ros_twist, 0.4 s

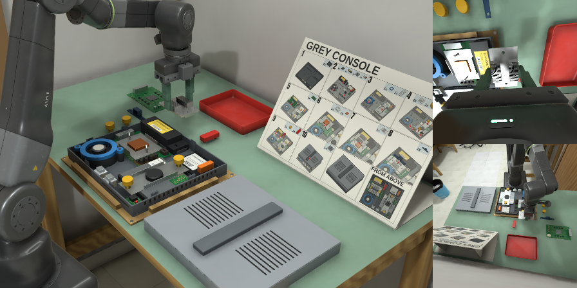R 582 53 92, -1 0 -100, 99 -13 -1, 57. Base. Camera -286 -892 734, 63 58 -52, 68 -73 0

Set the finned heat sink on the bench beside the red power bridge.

twist: {linear: {x: 0.099, y: -0.008, z: -0.084}, angular: {x: 0.00, y: 0.00, z: 0.00}}
gripper: {position: 0.047}
cmd_vel: {linear: {x: 0.000, y: 0.000}, angular: {z: 0.000}}
